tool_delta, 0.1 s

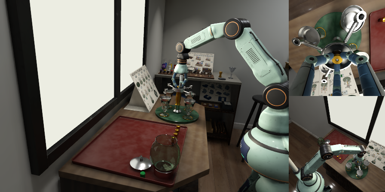R 250 355 1344, 0 100 0, -89 0 -45, 21, tips 0 -17 146, 17 9 146, -16 10 146. Base. Camera 562, 1 31 95, 100 -4 0

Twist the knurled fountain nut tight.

R500500499500500555485t500515493i480489488m519487489 B500500500
